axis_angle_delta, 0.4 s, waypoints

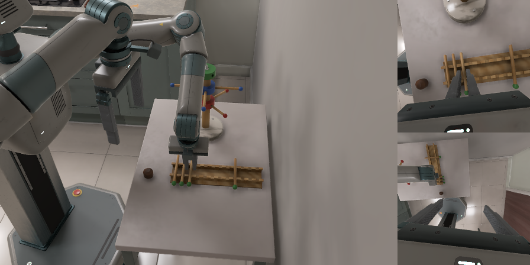R 498 -157 482, 0 0 -100, 0 -100 0, 128. L 563 109 49, -5 23 -97, 98 22 0, 16. Base. Camera 861 -749 1082, -22 69 -69, 95 30 0

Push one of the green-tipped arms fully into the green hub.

right position: 0.0 0.0 0.0
left position: 0.0 0.0 -2.2
base: 0.0 0.0 0.0
